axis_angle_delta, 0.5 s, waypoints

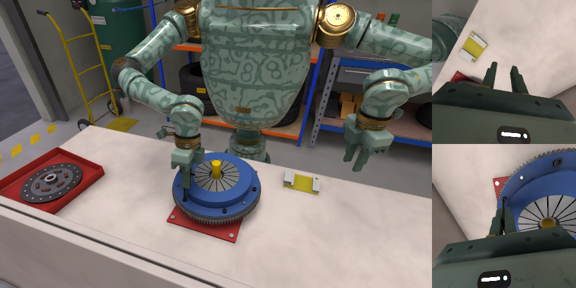R 491 -74 136, 21 1 -98, -97 -8 -21, 6. L 342 351 209, 0 0 -100, 87 49 0, 30. Base. Camera 922 168 642, -75 -27 -60, -33 94 -1

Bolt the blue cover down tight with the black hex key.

right position: 0.8 0.0 -0.3; rotation: -0.05 1.00 -0.08 10.4; gripper: 0.0
left position: 0.0 0.0 0.0; rotation: 0.32 -0.94 0.12 0.1
base: 0.0 0.0 0.0
